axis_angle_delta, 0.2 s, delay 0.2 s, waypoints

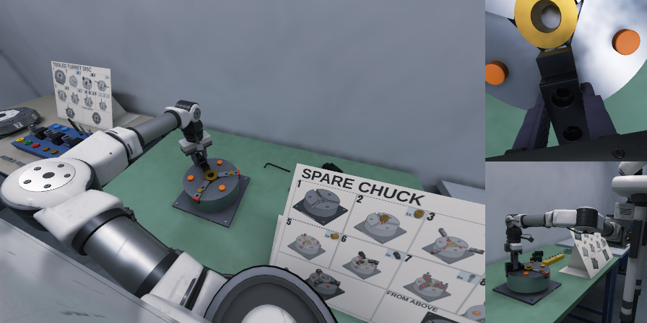R 643 368 140, 0 0 -100, -86 50 0, 32. Base. Camera 247 29 613, 67 25 -70, 35 -94 0

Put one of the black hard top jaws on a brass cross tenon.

position: 0.0 0.0 -0.2; rotation: 0.06 -0.15 0.99 0.5; gripper: 0.0
base: 0.0 0.0 0.0
